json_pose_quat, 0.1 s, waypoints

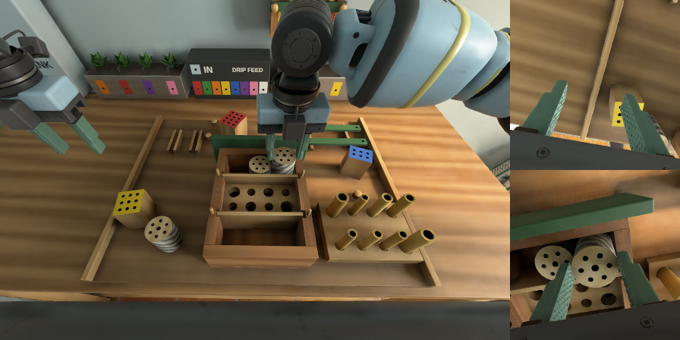R 475 -60 125, 0 -1 -100, 2 -100 1, 48. L 456 319 166, 0 0 -100, -1 -100 0, 58. Base. Head 0 53. Camera 198 0 435, 60 0 -80, 0 -100 0
{"right": {"position": [0.475, -0.060, 0.125], "rotation": [0.005, 1.000, 0.010, -0.002], "gripper": 0.048}, "left": {"position": [0.456, 0.319, 0.166], "rotation": [0.001, 1.000, -0.005, 0.001], "gripper": 0.058}, "base": [0.000, 0.000, 0.000], "head": [0.000, 0.924]}

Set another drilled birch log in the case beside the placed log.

{"right": {"position": [0.475, -0.060, 0.105], "rotation": [0.000, 1.000, 0.010, -0.002], "gripper": 0.045}, "head": [-0.011, 0.917]}
